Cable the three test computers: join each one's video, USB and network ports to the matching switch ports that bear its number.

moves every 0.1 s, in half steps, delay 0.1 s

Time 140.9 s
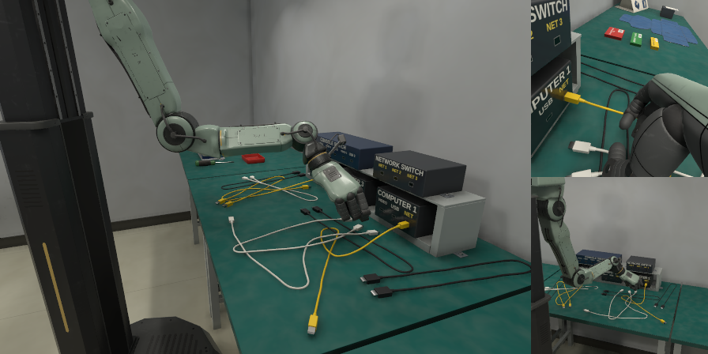C517 R563586436539592510524500403012t522535629i523579631m508552589r487548579e444530455

R520524503507490505500t500505500i501494500
R530538507507484509500
R535546509509482512500
R527546508507486509500
R518542504504490506500t500497500i500498499
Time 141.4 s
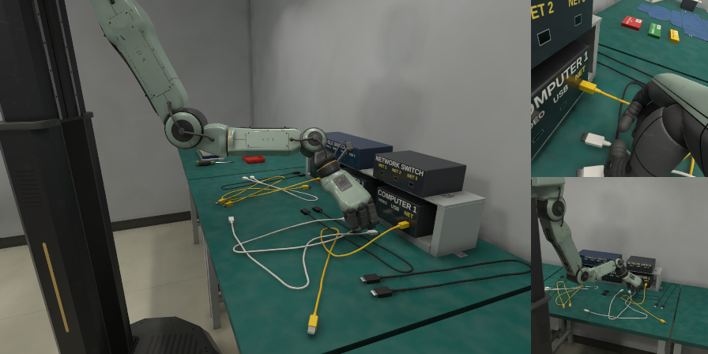C517 R569594438531593519534507406004t523539629i524573631m508552589r487548579e451527454

R508532503t500499499i500496498m500500498r500500498
R502520501t500499500i500501500m500500501r500500501
R498512499t500499500i500500501m500500501r500500501
Rt500502501i500502501
hold
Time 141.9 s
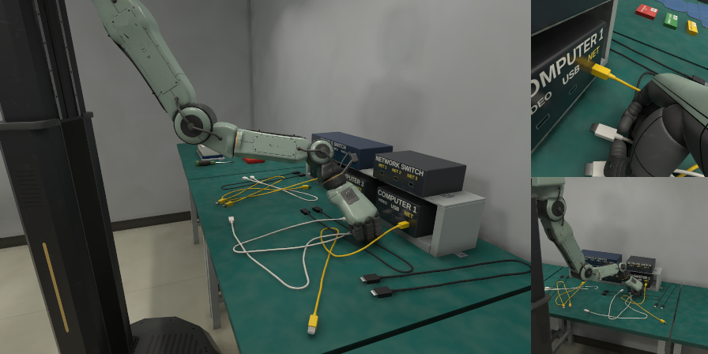C517 R571602438528593522538510408005t523538628i524572631m508552589r487548580e456525454

hold
Rt499502500i500498500
Rt499504500i500495500
Rt500505500
Rt500504500i501495500
